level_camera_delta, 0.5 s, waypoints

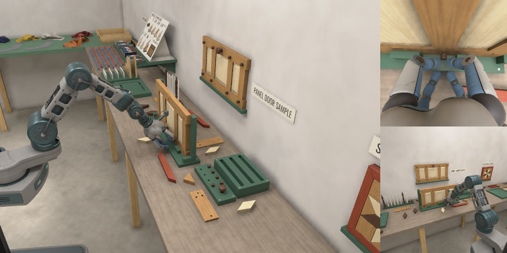R -101 844 1349, 54 81 24, -23 41 -88, 27, tips 0 -23 158, 24 0 158, 0 23 158, -23 0 158. Base. Camera 888, 1 49 87, 100 -2 0

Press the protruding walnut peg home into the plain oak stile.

R505496504500504502482t500511500i491500500m500491500r509500500 B500500500
